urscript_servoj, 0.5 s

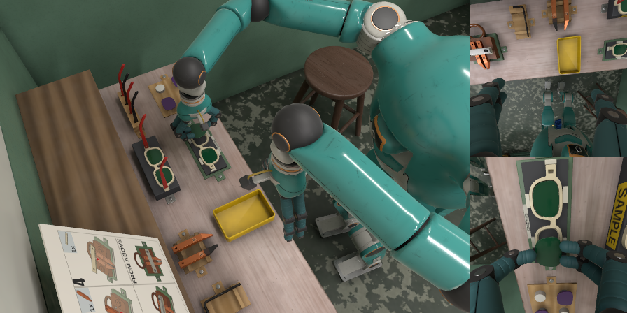R joints 105 63 -67 86 91 -94 38, 581 -222 43, -2 -2 -100, 99 16 -2, 31, tips 0 -25 129, 12 23 130, -12 23 131. L joints 143 62 -85 94 -62 98 -26, 493 117 243, 0 0 -100, 0 -100 0, 126, tips 0 75 145, 12 -74 147, -12 -74 147. Torso joints 361. Base. Camera 677 396 934, -16 -49 -86, -95 31 0
servoj([1.8331, 1.1005, -1.1660, 1.5042, 1.5851, -1.6342, 0.6613]) # right
rq_move(193) # right
set_thumb([0.000, -0.025, 0.129]) # right
set_index([0.012, 0.023, 0.130]) # right
set_middle([-0.012, 0.023, 0.131]) # right
servoj([2.5043, 1.0777, -1.4868, 1.6359, -1.0766, 1.7036, -0.4552]) # left
rq_move(0) # left
set_thumb([0.000, 0.075, 0.145]) # left
set_index([0.012, -0.074, 0.147]) # left
set_middle([-0.012, -0.074, 0.147]) # left
set_torso([0.361])
set_base([0.000, 0.000, 0.0000])

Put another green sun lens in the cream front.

servoj([1.8135, 1.0871, -1.1717, 1.5107, 1.5691, -1.6145, 0.6694]) # right
rq_move(223) # right
set_thumb([0.000, -0.022, 0.128]) # right
set_index([0.012, 0.020, 0.130]) # right
set_middle([-0.012, 0.019, 0.129]) # right
set_base([0.000, 0.000, -0.0002])
